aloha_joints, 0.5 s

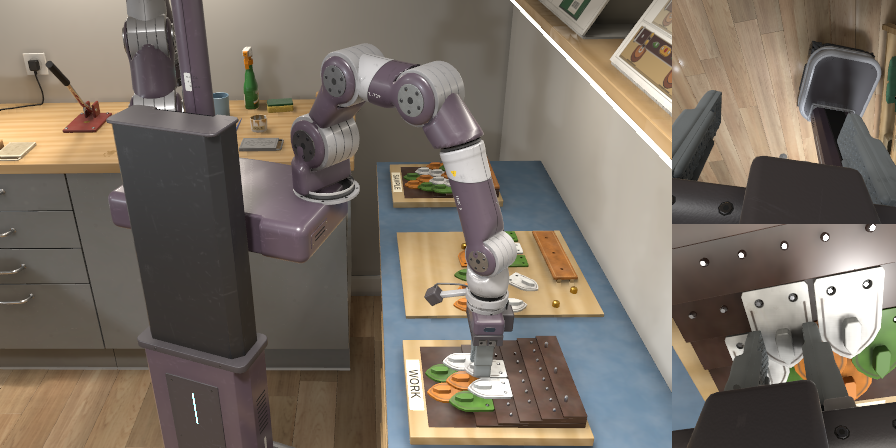R joints 113 31 47 80 0 23 -43, -88 -541 48, 0 0 -100, -94 -35 0, 30. L joints 32 23 -5 118 0 44 -32, 364 378 263, 0 0 -100, 0 -100 0, 94. Torso joints 852. Base. Camera -1066 -697 849, 81 35 -47, 39 -92 -3
[0.558, 0.406, -0.094, 2.059, 0.003, 0.769, -0.561, 1.00, 1.970, 0.537, 0.813, 1.388, -0.004, 0.405, -0.751, 0.32, 0.852, 0.000, 0.000, 0.000]

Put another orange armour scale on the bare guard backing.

[0.557, 0.407, -0.094, 2.058, 0.003, 0.770, -0.560, 1.00, 1.911, 0.368, 0.816, 1.521, -0.004, 0.440, -0.691, 0.32, 0.852, 0.000, 0.000, 0.000]
